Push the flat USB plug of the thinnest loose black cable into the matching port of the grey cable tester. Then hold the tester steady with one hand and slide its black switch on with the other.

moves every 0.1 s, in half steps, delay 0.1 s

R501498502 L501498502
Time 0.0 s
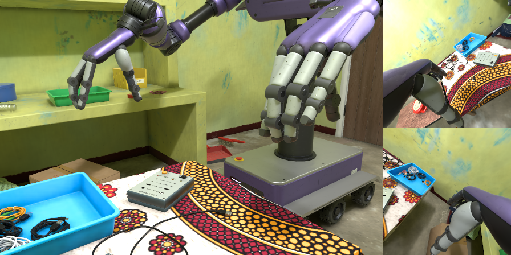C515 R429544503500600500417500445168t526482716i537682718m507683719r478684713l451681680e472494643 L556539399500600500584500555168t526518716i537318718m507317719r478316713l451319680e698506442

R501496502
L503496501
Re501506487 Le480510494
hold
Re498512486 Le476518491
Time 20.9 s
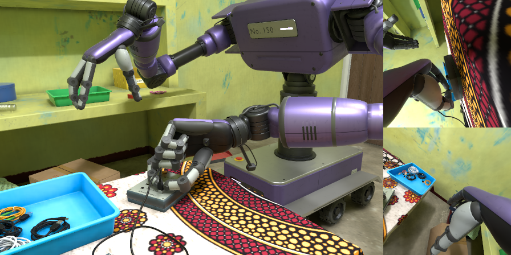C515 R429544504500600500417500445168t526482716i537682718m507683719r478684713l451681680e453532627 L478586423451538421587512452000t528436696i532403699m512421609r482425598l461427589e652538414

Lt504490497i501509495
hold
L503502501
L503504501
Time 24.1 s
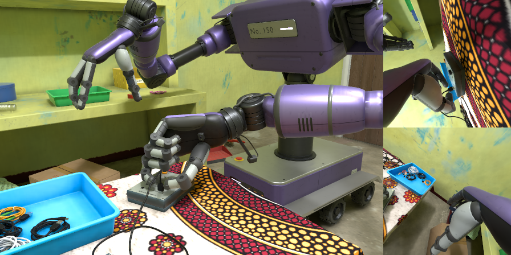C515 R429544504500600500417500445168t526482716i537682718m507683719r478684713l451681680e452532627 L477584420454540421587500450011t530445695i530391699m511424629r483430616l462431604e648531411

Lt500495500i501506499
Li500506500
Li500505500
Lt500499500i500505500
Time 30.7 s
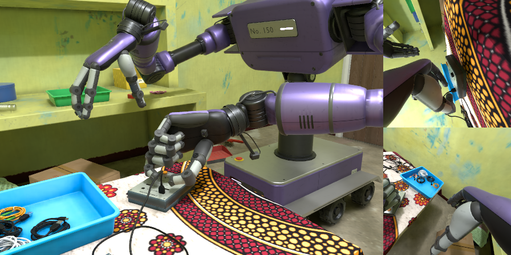C515 R435549493504600499421503438168t526481716i537682718m507683719r478684713l451681680e451526626 L479583423454541421586500450015t529447696i530388698m511424629r483430616l463432604e649530410

R544526432486486493500e526532475 L526486519517502503500
R543528430486486493500e528532474 L531486517522504505500
R544528432486486493500 L537486514528506505500
R544528432487486495500 L539486513532506508500
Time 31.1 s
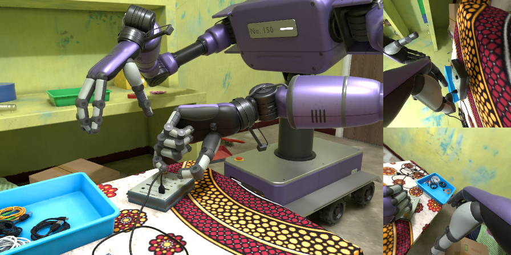C515 R446556475512599494431504428168t526481716i537682718m507683719r478684713l451681680e455528618 L485580428451550429585510448015t529447696i530388698m511424629r483430616l463432604e656527409

R542526433487486495500 L541486513534506507500
R542526431484488494500 L543488514534508507500
R542528431484488494500 L541488513535508509500
R544530432484488494500 L541488513536506508500
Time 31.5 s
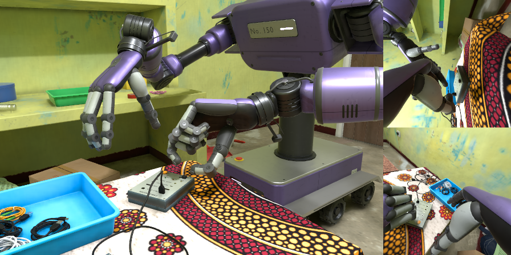C515 R454562462519598491439505421168t526481716i537682718m507683719r478684713l451681680e462531610 L493578432445562444582525448015t529447696i530388698m511424629r483430616l463432604e671521408

R543528435487490495500e533520470 L540490511534506507500
R540528443488492497500e523510479 L537490510528506505500
R535528451486494498500e510502487 L532492508524504505500
R530532465488498499500e500498500 L520496506519502503500
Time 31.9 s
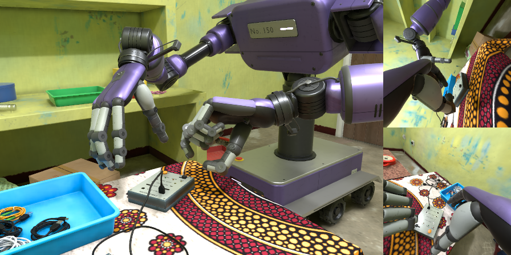C515 R463569447526596489449504414168t526481716i537682718m507683719r478684713l451681680e468531601 L501577436439571464577542453015t529447696i530388698m511424629r483430616l463432604e686516409

R527532477e499502503 L513500505512502501500
R522528486e505514502
R518522492494502501500e510520502
R514516496e507514501
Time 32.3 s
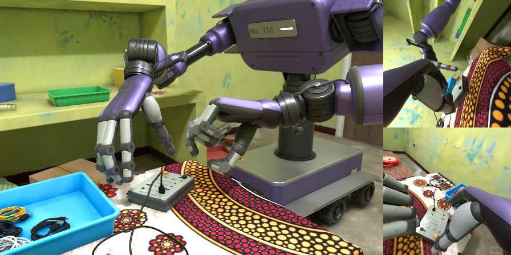C515 R469577440527595486450501413168t526481716i537682718m507683719r478684713l451681680e468529600 L504576437437573472575548456015t529447696i530388698m511424629r483430616l463432604e690514410

R508510499e504504498 L503500501
R504502498e503500497
Re505500496
hold
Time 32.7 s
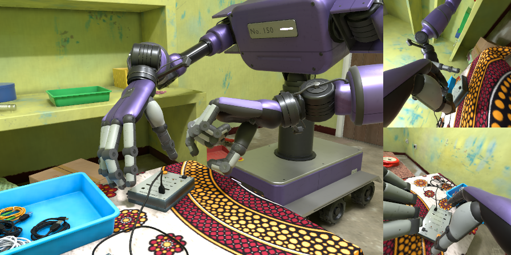C515 R471579439526595485450500413168t526481716i537682718m507683719r478684713l451681680e467530601 L504576437438573472576548456015t529447696i530388698m511424629r483430616l463432604e690514410

hold
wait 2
R503496501
R503494503
hold
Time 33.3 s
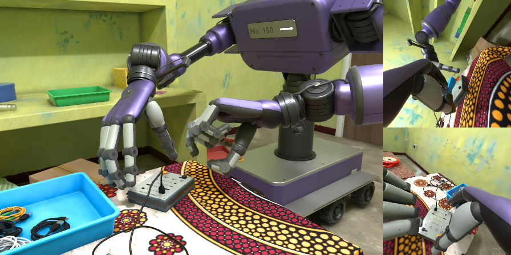C515 R471579439527595485450500413168t526481716i537682718m507683719r478684713l451681680e467530601 L504576437438573472576548456015t529447696i530388698m511424629r483430616l463432604e690514410

hold
hold
Li500499500
Lt522490503i499488505m499500509r500500502
Lt561461496i498437511m497481556r500503525l500502507
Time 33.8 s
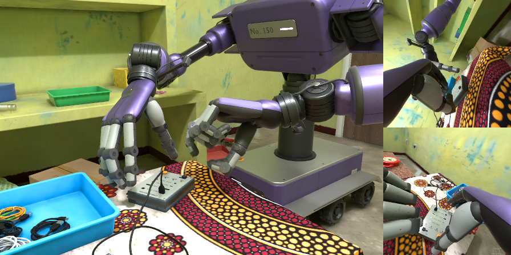C515 R471579439527595485450500413168t526481716i537682718m507683719r478684713l451681680e467530602 L504576437438573472576548456015t529447696i530388698m511424629r483430616l463432604e690514410

Lt579430476i508390492m494406589r494459581l494487551
Lt560409450i510393474m496329550r486370583l478427577
Lt512408435i515430463m500333487r487318520l460368543
Lt491441452i509470480m503404457l472378497
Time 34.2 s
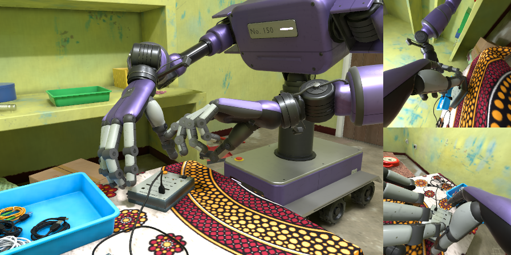C515 R471579440526595485450500413168t525480716i537682718m507683719r478684713l451681680e467530602 L504577437438573472576548456045t614379675i533288699m505329722r476386701l456416660e690514410

Rt503503501 Lt485475479i506480485m502481485r501457478l488441480
Rt504505502 Lt497503504i500500502m500505504r501500500l499486490
Rt505506502 Lt495527521i494550529m498575529r502539525l500509507
Lt479551526i491605535m500651496r506623518l511560521
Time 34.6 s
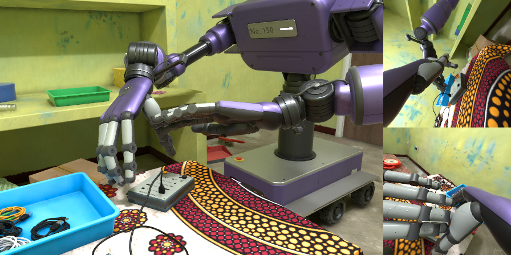C515 R470577440528595484452500413168t524478715i537682718m507683719r478684713l451681680e466530603 L505578436440575471578546458037t605323630i536271690m508249695r470259683l426299662e690514410

Rt503504501 Lt456569514i496632519m503654441r511663457l528620492
Rt499499500 Lt444571493i501596500m505593416r511623413l531616440
Rt498498500 Lt460548487m503527446r506545421l509565427
Rt498498499 Lt476527493i501508498m501504484l507515456
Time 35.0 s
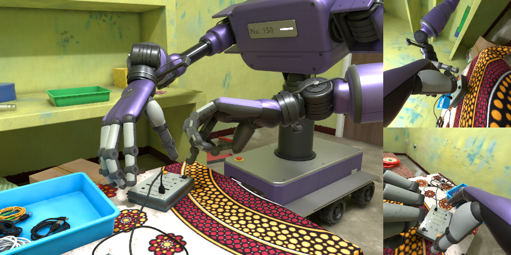C515 R471579439527595485450500413168t528484717i537682718m507683719r478684713l451681680e467530602 L504577437439573471577547456000t562395652i529405721m510419653r481426650l452419654e690514410

Rt499499500 Lt490508496i500505499m500501496r500499491l506501490
R501500502t500505501i500496501m500496500r500496500l500497502 Lt495504497i500504499m500500493l503500494
R501504502t500507502i500498500m500499500r500495500 L501500502i500503499m500501496
R503510501t500515504i500495502m500497501 L501502502m500500496
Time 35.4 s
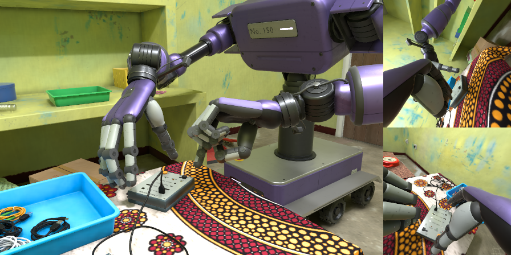C515 R471579439526595485450500413168t527482716i537681719m507682719r478683713l451680680e467530602 L504576437438573472576548456000t538422643i530416718m510424634r483430616l461434609e690514410

R502522499t500502501i500498501m500499500 L499506503i500499500
R502528499t500505501i500494502m500497500 L497506503
R503530501t500507502i500493502m500496500 L497506503
R503526501t500510502i500494501 L499506503500498500500i500501500
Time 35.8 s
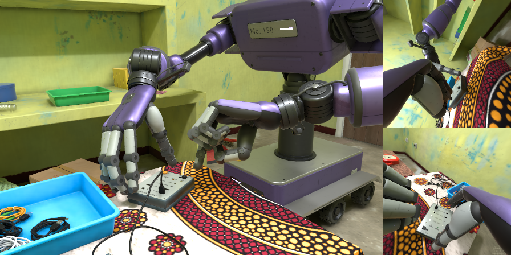C515 R471583439527595485450500413161t527491719i537677720m507680720r478679713l451678682e468532601 L503578438438573472576548456000t537423641i530417717m511424630r483429616l461432605e689516410

R503524501498500501500t500491498i500505499m500500499 L497508503
R501520502m500501500 L497508503i500500501
R500514500t500488497 L497508503i500499500
R501504502500500500500t500500499i500497499m500495500r500496500 L497506503
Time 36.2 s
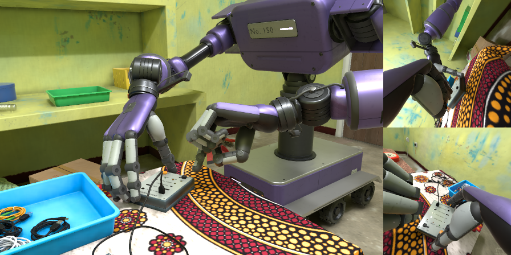C515 R471590439527595485451500413162t527489718i537677720m507678719r478679713l451678682e469535602 L502580438438573472576548456000t537423641i530418717m510424630r483429616l461432605e688518410

R503500501t500511500i500489500m500488500r500488500l500494503 L497506503
Rt500512500i500489500m500489500r500488500 L499508503
Rt500502500i501500500m500499500r500494500l501493504 L499508503
Rt500506502i500499501m500501500 L499506503
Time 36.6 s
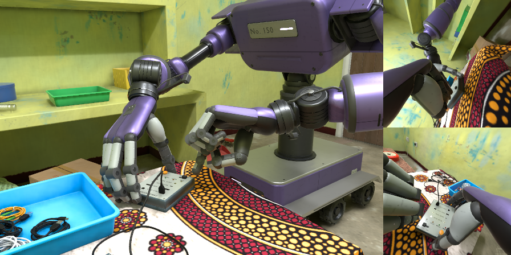C515 R471591439527595485451500413147t527495718i537669720m507669719r478668713l451673684e470535602 L502582439438573472576548456000t537423641i531419717m510424630r483429616l461432605e687520411

Rt500517503i500494502m500498500 L499504503
Rt500527502i499486501m500492500r500497500l500497502 L499502503
Ri499486501m500491500
Rt501522501 L501500502
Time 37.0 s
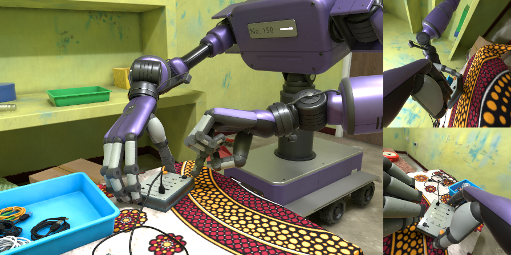C515 R471591439527595485451500413145t526499719i537669720m507670719r478667713l452668687e470535602 L501583439438573472576548456000t537423641i531419717m510424630r483429616l461432605e687521411

hold
hold
Rt500522502
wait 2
L501500502
L499504503e481506497
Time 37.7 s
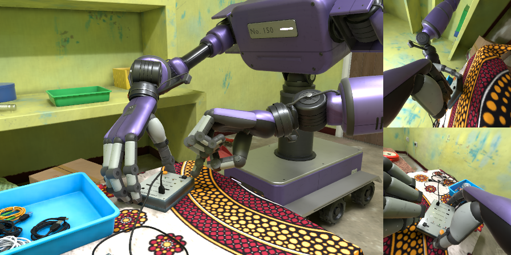C515 R471591439527595485451500413144t526498718i537669720m507669719r478665713l452667687e470535602 L501583439438573472576548456000t537423641i531419717m510424630r483429616l461432605e687521411

L497508503
L497506503
L497506503
L495502504
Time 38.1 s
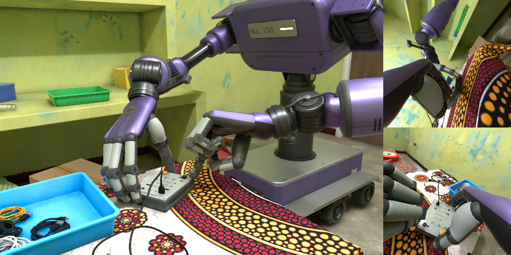C515 R471591439527595485451500413144t526498718i537669720m507669719r478665713l451667687e470535602 L500585440438573472576548456000t537423641i531419717m510424630r483429616l461432605e686522411

L494500505
L492498506
L492498506
L494498505
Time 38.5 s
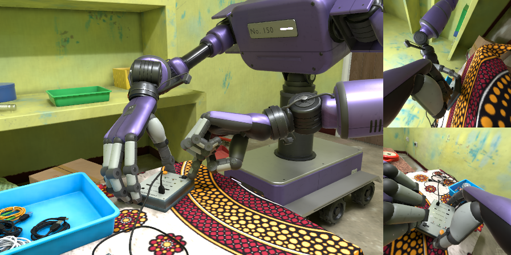C515 R471591439527595485451500413144t526498718i537669719m507669719r478665713l451667687e470535602 L498586440438573472576548456000t537423641i531419717m510424630r483429616l461432605e684523411

L494498505
L494498505
L494498507
L494498507i499496502
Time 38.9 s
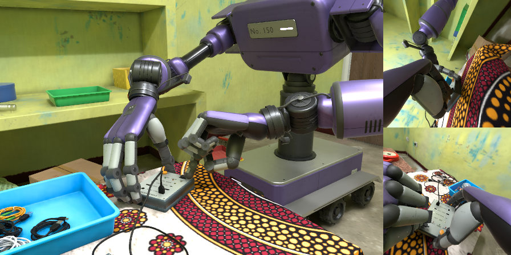C515 R471591439527595485451500413144t526498718i537669719m507669719r478665713l451667687e470535602 L496586441438573471576548456000t537423641i531420717m510424630r483429616l461432605e682524411

L494498505i499495502
L494498505i499494502
L497498503i499498501
Li499497501
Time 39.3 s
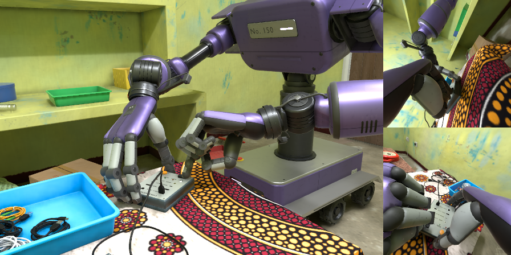C515 R471591439527595485451500413144t525498718i537669719m507669719r478665713l451667687e470535602 L495586442438573471576548456000t537423641i530417718m510424630r483429616l461432605e680525411

Li499496501
Li499496501
Rt502516502i500490502m500494501
Rt501505501i500497501m500498500 L503496501i499494502
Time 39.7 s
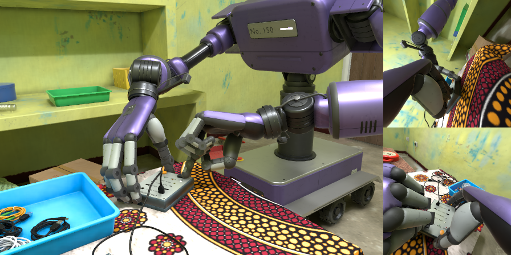C515 R471591439527595485451500413144t525498718i537669720m507669719r478665713l451667687e470535602 L495586442438573472576548456000t537423641i530418717m510424630r483429616l461432605e680525411

Rt500499500i500501500m500501500r500501500l500501500 L504494500
Rt500498500i500502500m500502500r500503500 L507490497
Rt500497500i500503500m500503500r500504500l500503499 L511488495
Rt500497500i500504500m500504500r500505500l500504498 L517482494
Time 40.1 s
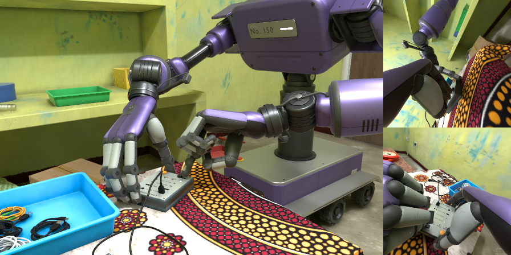C515 R471591439527595485451500413149t524496718i537671720m507671719r478667713l451668687e470535602 L496584442438573472576548456000t537423641i530413719m510424630r483429616l461432605e681524411

Rt501492500i500506500m500507500r500512500l500508496 L524474494i500502499
R501492502i500505500m500505500r500510500l500510495 L529466496i501503499
R501486502t501495499 L533462496i500503499
R499476503t501498500l499505498 L535460495i500503499
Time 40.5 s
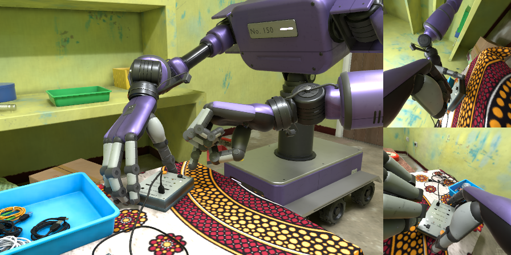C515 R471590439527595485451500413164t525487718i537678719m507678719r478678713l452676683e470535602 L501578441438573471576548456000t537423641i530415718m510424630r483429616l461432605e686519410

R499468503 L535460495i500501500
R497458503l500499500 L535458495
R495450504t500497499i500503499m500503500r500504500l500502499e494476492 L535458495
R489444509t500495499i500505499m500505500r500505500e489472494 L535458495
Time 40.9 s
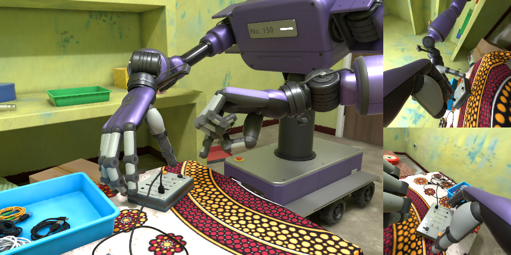C515 R471583439527595484450500413166t526486717i537678720m507678719r478679713l451678681e468533602 L509569439438573472576548456000t537423641i530416718m510424630r483429616l461432605e694510410

R480438513e489472496 L535460495
R472432517r500502500l500501499e488470499 L531464497
R471430519e487468499 L527468497
R472436517 L521478497
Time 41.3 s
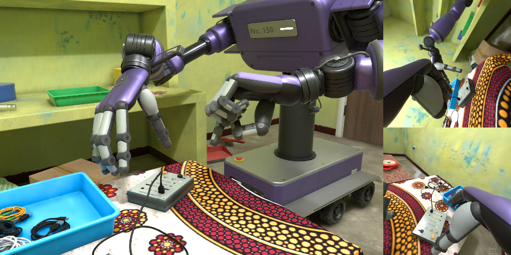C515 R466569442526595484450499413168t526481716i537682718m507683719r478684713l451680680e464526603 L516560438438573472576548456000t537423641i530416718m510424630r483429616l461432605e702501411

R476448515l500501500 L514488498
R484464509
R490476507l500499501 L503498501
R495488504l500499500
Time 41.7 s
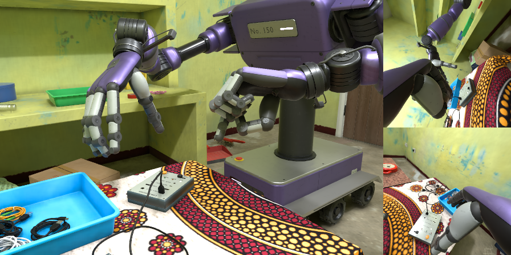C515 R461559445527595484450500413168t526481716i537682718m507683719r478684713l451681680e461521605 L518558438438573472576548456000t537423641i530416718m510424630r483429616l461432605e705497412

hold
hold
hold
hold
Rl499506497
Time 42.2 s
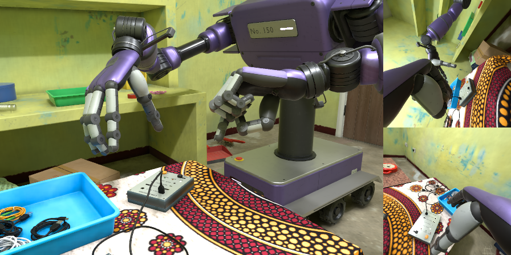C515 R460558445527595485451500413168t526481716i537682718m507683719r478684713l452675683e460520605 L518558438438573472576548456000t537423641i530416718m510424630r483429616l461432605e705497412

hold
hold
hold
hold
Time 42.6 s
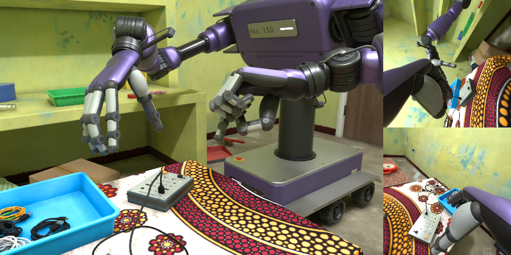C515 R460558445527595485451500413168t526481716i537682718m507683719r478684713l451681680e460520605 L518558438438573472576548456000t537423641i530416718m510424630r483429616l461432605e705497412

hold
hold
hold
hold
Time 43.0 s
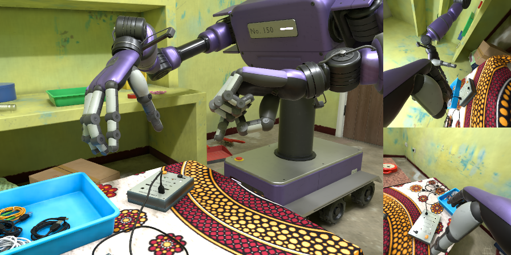C515 R460558445527595485451500413168t526481716i537682718m507683719r478684713l451681680e460520605 L518558438438573472576548456000t537423641i530416718m510424630r483429616l461432605e705497412

hold
hold
